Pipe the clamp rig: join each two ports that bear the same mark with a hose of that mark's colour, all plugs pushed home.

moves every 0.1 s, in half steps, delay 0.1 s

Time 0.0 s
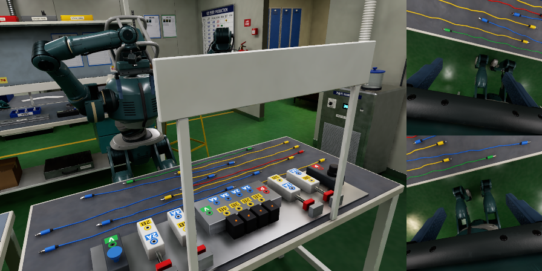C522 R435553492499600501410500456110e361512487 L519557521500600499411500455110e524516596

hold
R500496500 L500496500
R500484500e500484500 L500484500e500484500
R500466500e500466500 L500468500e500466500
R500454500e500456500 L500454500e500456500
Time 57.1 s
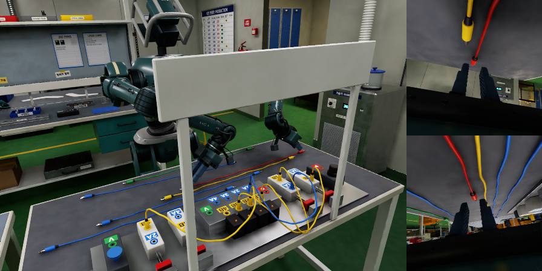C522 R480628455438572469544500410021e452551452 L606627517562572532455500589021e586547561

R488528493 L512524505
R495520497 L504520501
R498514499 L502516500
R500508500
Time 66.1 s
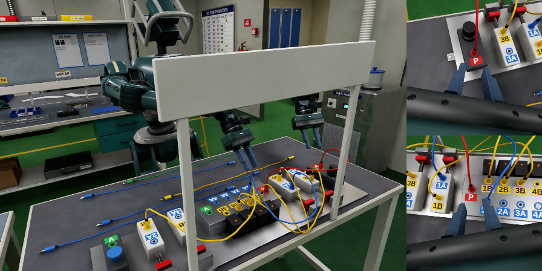C522 R531604438535581452430488429030e441541445 L601604475509581442401511501030e585545579

R420514512513468550500 L476514535544530477500
R418520508513466552500 L477520533546530476500
R417520506511466553500 L477520533546530476500
R417518506511466551500e489488497 L480518534546528476500
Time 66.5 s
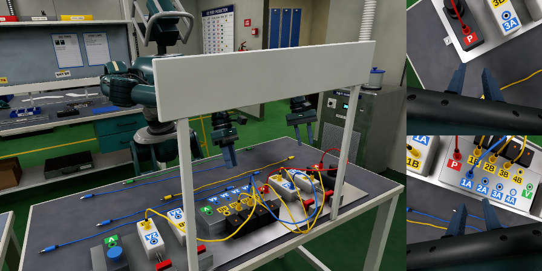C522 R513607440509594467460473412030e436538443 L595607483515595472408524531030e586543573

R417516506513468550500e491488498 L480516534546528476500e503488456
R419518506513468550500 L479518532546530476500
R420522504511468553500 L479522532544530477500
R423528505511466553500 L481530532544530477500
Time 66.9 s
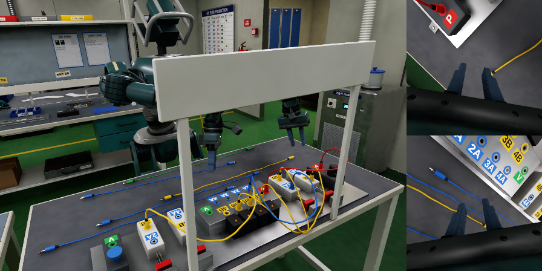C522 R495611442481595474494472404030e435536442 L591611491529596498422525558030e586542563

R425532504511466551500 L483532529546530476500
R427536504511468551500 L482534527546528476500
R428536502511468551500 L482534527544528477500
R433532503512468548500e518518508 L486534526542528477500e488508435
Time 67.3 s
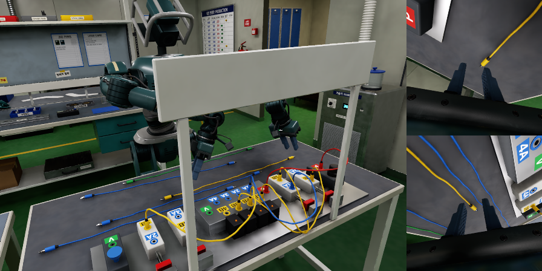C522 R481618443457586474522482404030e438541443 L588617496545587518439516577030e585543551

R438528501511470543500e518516508 L487530522540526480500
R452522500506478533500 L489522515531520484500
R469516500504486524500 L493516512520514489500
R485506500
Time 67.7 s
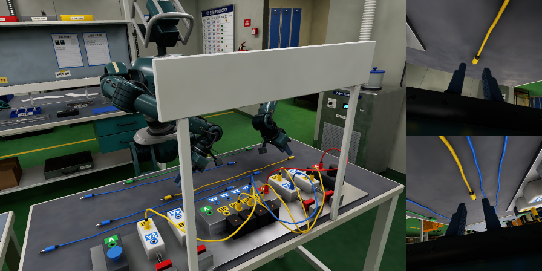C522 R469623443439573469543498410030e441544444 L585623500561573530454502589030e582545540

R496502501500498502500 L499502502
L498500500500500500500
R500500500500500500500
R500500498500500500491 L500502500500500500491
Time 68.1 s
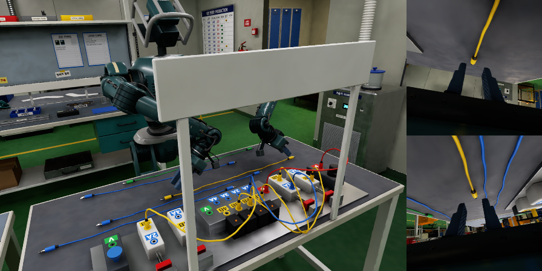C522 R468624443438572468545500411030e441544444 L585624501563572530456500590030e582546540

R493506496 L509506502
R485514491 L516510506
R478524487 L525518510502498501500
R474530486 L528524512
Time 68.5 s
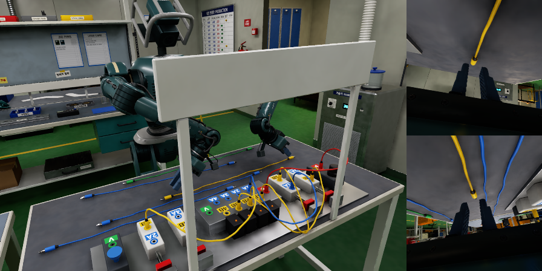C522 R466626442438572468545500411021e439545443 L587625502563572531456500590021e582546541

R479530489 L521526509
R488526493 L512524507
R497520495 L505520503
R500516498 L502514500
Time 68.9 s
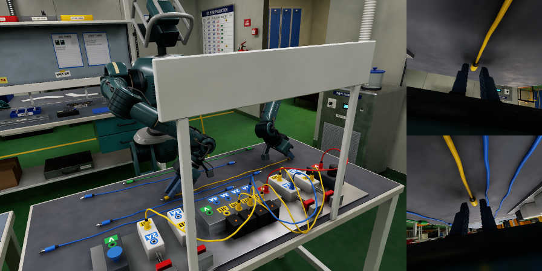C522 R462632439438572468545500411021e437548443 L591630503562572532455499589021e583549542

R500508500 L500508498
hold
hold
R500506500502500500479 L500506500500502502479
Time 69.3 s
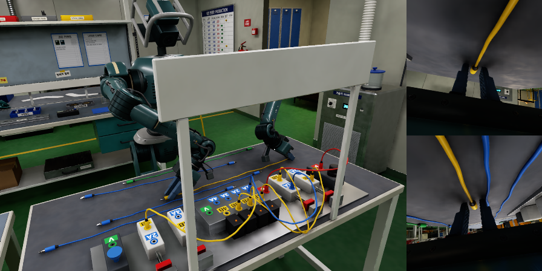C522 R462632439438572468545500411021e437549443 L591631503562571532455500589021e583549542

hold
hold
hold
R498506500500500500500
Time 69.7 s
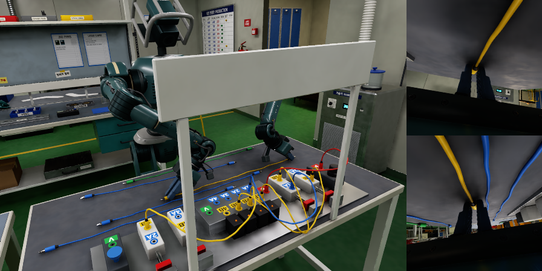C522 R462632439438572468545500411010e437549443 L592631503563572531456500590010e583549542

hold
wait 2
R500494500501502498500 L499496502500498502500
R500480500501502496500 L497484503497496503500
R500454498499504490500e477460489 L493460498491492504500e506474517
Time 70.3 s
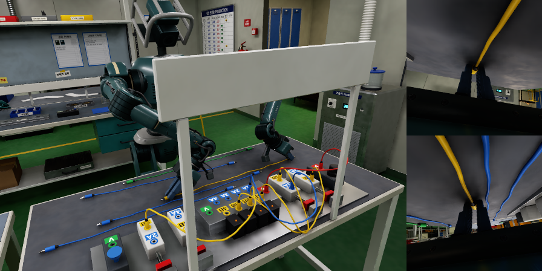C522 R463632439438572469545500411010e436547442 L591631503562572531455500589010e583548543

R495434495500508485500e464444486 L487442491487490507500
R483426484500512475500 L474432478478484510500
R472426472500516467500 L458430465468476514500
R461424460499520457500 L440426451459470517500
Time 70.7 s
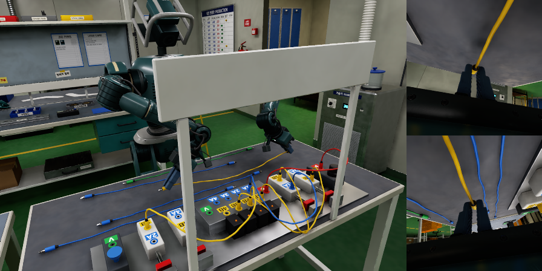C522 R460618437447581473539494408010e422535439 L587618500555580526447509584010e584542548

R453426452500524452500 L432426443453466520500
R452428448500524451500 L429426438452466520500
R455428445500524451500 L430428433452466520500e498476499
R463434441500524451500 L434436426452466520500e495476489
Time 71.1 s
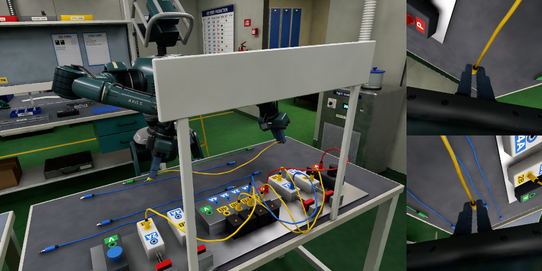C522 R451602427475594479518483403010e389528440 L573602488538592508426525562010e584537549

R469444434500524451500 L440442418452464520500
R477452425499524449500 L444452409452464522500
R482458422499524449500 L448456402450466521500
R486460421500524451500 L450458401452466520500
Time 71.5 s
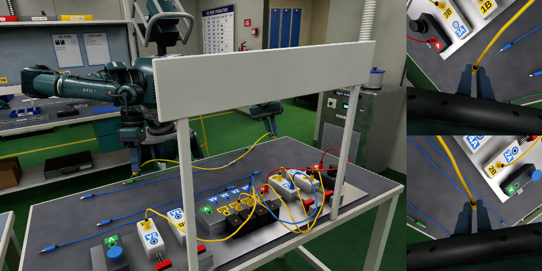C522 R445590412508598480493481402010e368531448 L560590470524595482409528531010e583535544

R490460418500524451500e455514526 L452460399452466520500
R497466416501522454500 L453468394455466519500e481498447
R508474416502522460500 L458474389462468520500e474500437
R521486412504522468500 L461484380468468520500e464506422
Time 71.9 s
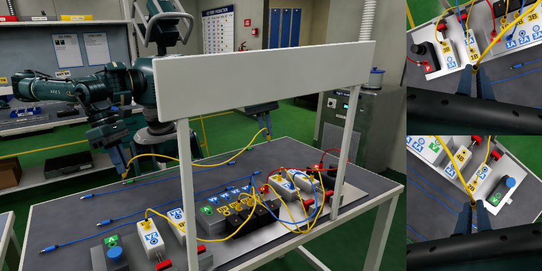C522 R443582392539589477468489406010e362534451 L548581445518587455402517495010e579535533

R533494411505522472500 L462494375474468519500e457514418
R549504424505520478500 L459504376480472517500e445516411
R562514441507516486500 L452514384487478514500e434520411
R581526469505510495500 L441526395494486510500e422520410
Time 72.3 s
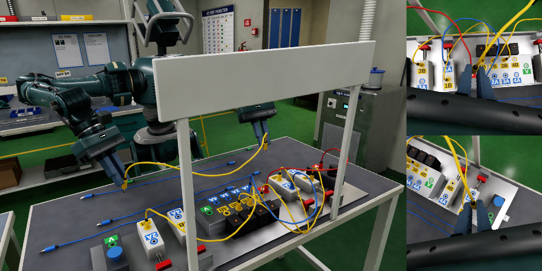C522 R453582376550583474454500411010e373535444 L539581419516582446404502473010e567538514

R597540494504504501500 L431540408501494506500e413522417
R599554516500502502500 L424552428500498502500e416524430
R591560533497500497500 L420562446495500497500
R573566544493500487500 L423568466486500493500
